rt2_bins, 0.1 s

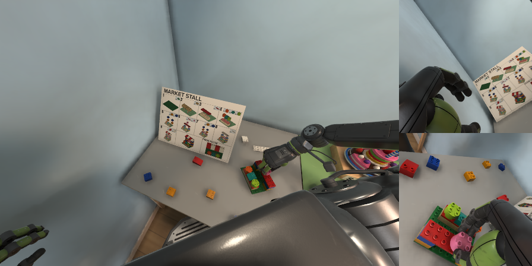R 224 -389 82, -1 1 -100, 11 99 0, 23, tips 15 28 124, 24 66 125, 6 67 125, -10 42 56, -22 42 51. L 197 302 271, 55 -54 -64, -45 46 -77, 42, tips 15 -18 124, 24 -76 126, 6 -75 125, -10 -40 66, -21 -39 59. Base. Head -19 51. Camera 91 -25 637, 60 -21 -77, -32 -95 0

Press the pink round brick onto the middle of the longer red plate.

0 128 128 128 128 128 128 233 128 128 128 128 128 128 128 128 128 128 128 128 128 128 128 128 128 128 128 128 128 142 128 128 128 128 128 128 128 128 128 128 128 128 128 128 128 128 128 128 128 128
